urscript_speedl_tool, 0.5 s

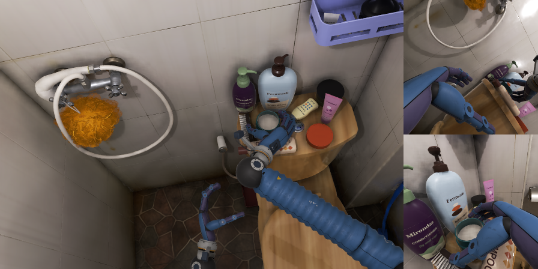R 58 1047 543, -18 55 81, 96 -9 27, 95, tips 15 -13 141, 23 97 142, 6 97 142, -10 98 137. L -77 1179 322, 76 -25 60, 62 0 -78, 113, tips 15 22 141, 23 -106 142, 6 -106 142, -10 -106 137. Camera 1859, -13 89 43, 99 14 0

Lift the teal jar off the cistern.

speedl(in_tool([0.000, 0.001, -0.001, 0.00, 0.00, 0.00]), a=5) # right
rq_move(64) # right
set_thumb([0.000, 0.007, 0.000]) # right
set_index([0.000, -0.008, 0.000]) # right
set_middle([0.000, -0.012, 0.000]) # right
set_ring([0.000, -0.013, 0.000]) # right
speedl(in_tool([0.000, 0.000, 0.000, 0.00, 0.00, 0.00]), a=5) # left
rq_move(8) # left
set_thumb([0.000, 0.000, 0.000]) # left
set_index([0.000, 0.000, 0.000]) # left
set_middle([0.000, 0.000, 0.000]) # left
set_ring([0.000, 0.000, 0.000]) # left
